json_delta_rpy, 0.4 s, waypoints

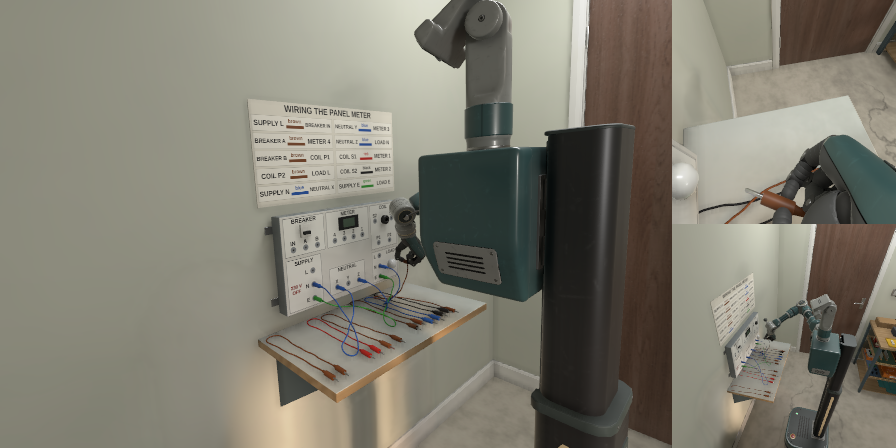R 511 -332 144, 56 6 -83, -51 -76 -40, 1, tips 18 35 105, 19 57 107, 7 45 62, -10 43 56, -22 42 51. Base. Camera -235 580 474, 76 -63 -15, -64 -76 -6

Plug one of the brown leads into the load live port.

{"arm": {"position": {"x": 37.9, "y": 8.1, "z": 2.6}, "rotation": {"roll": -3.9, "pitch": -3.5, "yaw": 21.7}, "grip": 0.00, "thumb": {"thumb_x": 2.0, "thumb_y": 10.0, "thumb_z": -5.0}, "index": {"index_x": 2.0, "index_y": -10.0, "index_z": -6.0}, "middle": {"middle_x": 0.0, "middle_y": 0.0, "middle_z": -0.1}, "ring": {"ring_x": -0.1, "ring_y": 0.3, "ring_z": -0.3}, "little": {"little_x": 0.4, "little_y": 0.0, "little_z": 0.1}}}
